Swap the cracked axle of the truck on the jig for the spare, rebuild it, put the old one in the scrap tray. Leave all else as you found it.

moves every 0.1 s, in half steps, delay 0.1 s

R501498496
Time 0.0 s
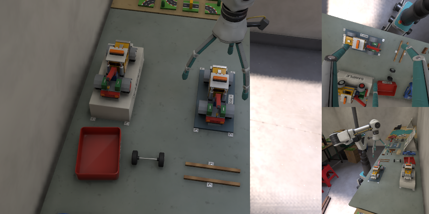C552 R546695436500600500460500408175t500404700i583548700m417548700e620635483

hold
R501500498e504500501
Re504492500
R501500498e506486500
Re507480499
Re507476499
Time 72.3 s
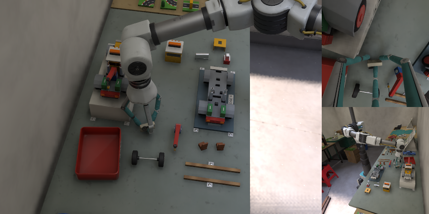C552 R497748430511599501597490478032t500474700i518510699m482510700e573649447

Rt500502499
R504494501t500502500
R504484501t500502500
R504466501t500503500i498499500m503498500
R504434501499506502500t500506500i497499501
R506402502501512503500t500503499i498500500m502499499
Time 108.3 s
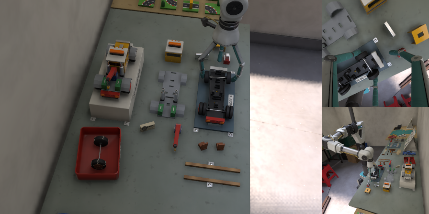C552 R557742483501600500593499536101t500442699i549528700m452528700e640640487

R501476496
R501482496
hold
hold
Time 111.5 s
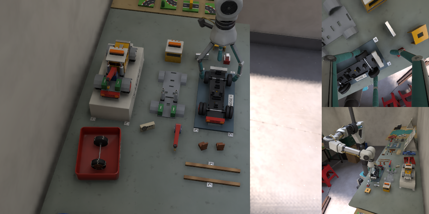C552 R556742483505600500593496537107t500440699i551529700m449530700e637640487

hold
hold
hold
Rt500498500i503502500m497501500
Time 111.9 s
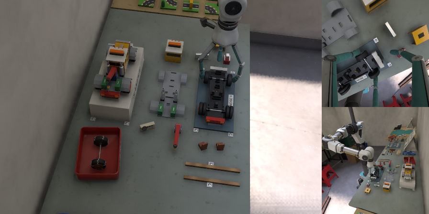C552 R556742483502600500593499537107t500440699i551529700m449531700e639640487

Rt500495500i505503500m494503500
Ri505503500m495502500
hold
R501496498
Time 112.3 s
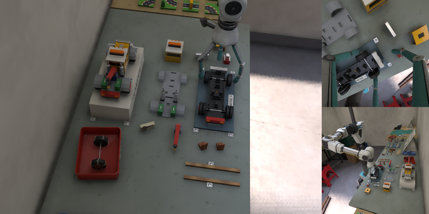C552 R556742483502600500593499537117t500435699i556532700m444533700e640640487

R501484498
R501468498t500503500i498499500m502499500
R500442496500506500500t500509500i493496500m507496500e508476501
R495424491500512500500t500512500i490494500m510494500e508474501
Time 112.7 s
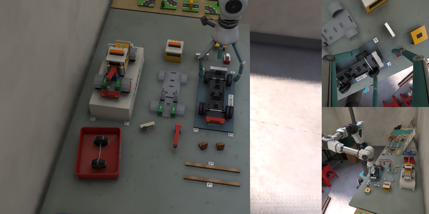C552 R556740483502600500593499537115t500437699i555532700m445532700e640640487

R479422478500526500500t500512500i490494500m510494500e492472499
R461436467502538501500t500512500i490494500m510494500
R446454457502546501500t500512500i490494500m510494500
R438470451502550501500t500512500i490494500m510494500
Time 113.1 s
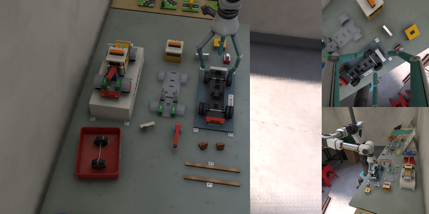C552 R553730480501600500597499524083t500454699i542524700m458525700e639635487

R433482447500552500500t500512500i490494500m510494500
R431490446500554500500t500512500i489494500m510494500
R430494444500554500500t500512500i489494500m511494500
R429496446502554501500t500512500i489494500m511494500
